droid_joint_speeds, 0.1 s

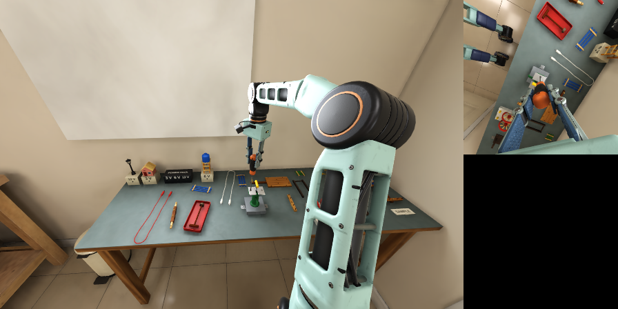R joints 40 27 46 79 -19 81 -118, 544 -78 297, 3 0 -100, 83 55 2, 32. Torso joints 306. Base. Camera 7 119 666, 84 -16 -51, -18 -98 0

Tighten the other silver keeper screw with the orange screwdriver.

[0.00, 0.00, 0.00, 0.00, 0.00, 0.00, 0.00, 1.00, 0.000, 0.000, 0.000, 0.00]
